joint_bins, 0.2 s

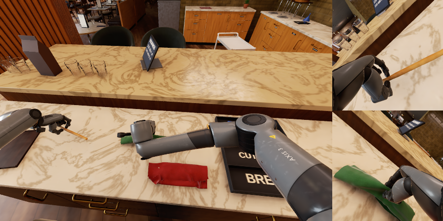R joints 71 16 -94 93 30 -77 105, 506 144 59, 1 0 -100, 100 3 1, 0, tips 16 37 124, 24 51 125, 6 52 125, -13 55 120. L joints 2 75 -14 77 93 -40 -26, 511 610 46, 0 1 -100, -99 14 0, 2, tips 17 -32 107, 25 -57 108, 6 -45 63, -14 -42 56. Torso joints 809. Base. Head 6 46. Camera 131 8 645, 69 7 -72, 10 -100 0

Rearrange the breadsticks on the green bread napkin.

128 128 128 128 128 128 128 0 128 128 128 128 128 128 128 128 128 128 128 128 128 128 128 128 128 128 128 0 128 128 128 128 128 128 128 128 128 128 128 128 128 128 128 128 128 128
